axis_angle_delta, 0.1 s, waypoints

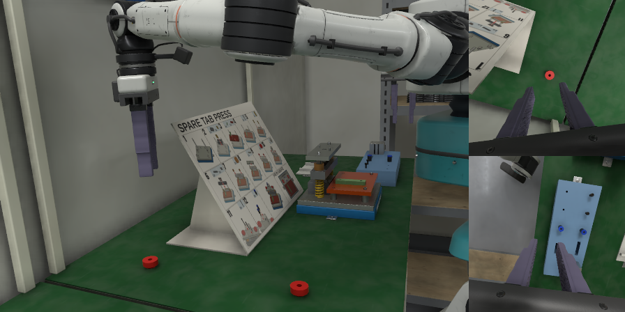R 360 -301 177, 0 0 -100, 91 42 0, 34. L 419 547 197, 0 0 -100, -77 63 0, 45. Base. Camera -244 907 370, 74 -64 -22, -66 -75 -6

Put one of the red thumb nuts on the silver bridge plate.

right position: 0.0 0.0 0.0; rotation: -0.42 -0.91 0.07 0.5
left position: 0.0 0.6 -3.1; rotation: 0.10 -0.48 0.87 1.1
base: 0.0 0.0 0.0
